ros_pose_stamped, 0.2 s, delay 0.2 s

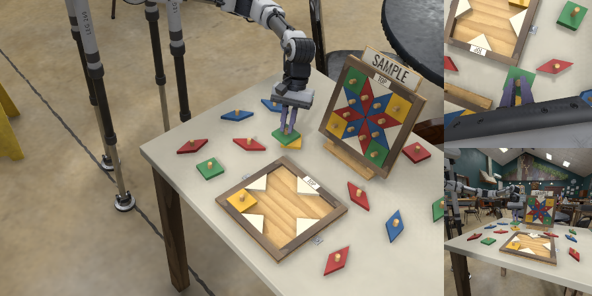R 789 238 893, 26 -27 -93, -71 -71 0, 11. Base. Camera 1708 -365 1921, -64 28 -71, 42 91 -2
pose: {position: {x: 0.7894, y: 0.2376, z: 0.8932}, orientation: {x: 0.907, y: -0.375, z: 0.177, w: 0.075}}
gripper: {position: 0.0114}
base: {forward: 0.0000, left: 0.0000, turn_left: 0.000}

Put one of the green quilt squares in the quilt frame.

pose: {position: {x: 0.8703, y: 0.1820, z: 0.8869}, orientation: {x: 0.906, y: -0.377, z: 0.178, w: 0.073}}
gripper: {position: 0.0005}
